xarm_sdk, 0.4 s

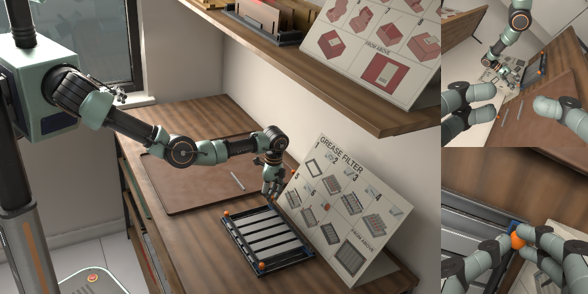R 568 -551 61, 3 -2 -100, 100 9 3, 5, tips 0 -11 145, 12 10 146, -12 12 146. L 355 46 253, 5 -100 -1, -63 -2 -78, 33, tips 0 26 129, 12 -24 130, -12 -24 130. Base. Camera -358 -1225 974, 60 60 -53, 72 -69 2
right.set_servo_cartesian([568.3, -551.3, 61.4, 178.5, 1.5, 95.2])
right.set_gripper_position(32)
right.move_thumb(0.0, -11.2, 145.3)
right.move_index(11.5, 9.6, 145.8)
right.move_middle(-11.5, 11.8, 146.4)
left.set_servo_cartesian([354.7, 46.4, 253.3, -91.1, -38.8, -176.2])
left.set_gripper_position(220)
left.move_thumb(0.0, 25.6, 129.1)
left.move_index(11.5, -24.1, 130.5)
left.move_middle(-11.5, -24.1, 130.4)
base.move(0.0, 0.0, 0.0)

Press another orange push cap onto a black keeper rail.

right.set_servo_cartesian([569.0, -551.7, 49.8, 179.9, 2.0, 95.2])
right.set_gripper_position(0)
right.move_thumb(0.0, -2.6, 141.8)
right.move_index(11.5, 4.4, 143.7)
right.move_middle(-11.5, 3.8, 143.4)
left.set_servo_cartesian([354.5, 46.3, 253.2, -91.1, -38.8, -176.3])
left.set_gripper_position(221)
left.move_thumb(0.0, 25.7, 129.0)
left.move_index(11.5, -24.2, 130.5)
left.move_middle(-11.5, -24.2, 130.4)
